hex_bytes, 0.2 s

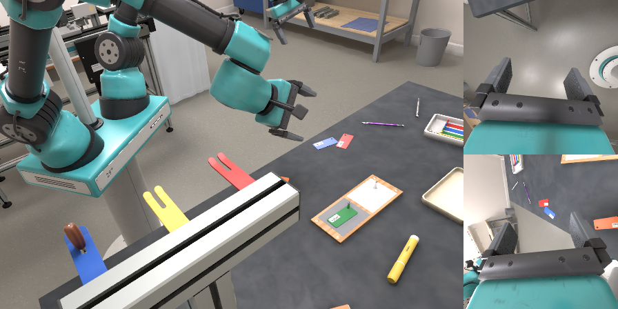R 113 414 647, 74 61 27, -37 71 -60, 94. L 172 377 1080, 39 89 -23, -90 32 -30, 94. Camera 610, -7 62 78, 99 11 0

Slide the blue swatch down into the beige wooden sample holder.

76878E9887FF6E860C000800800800800800800000
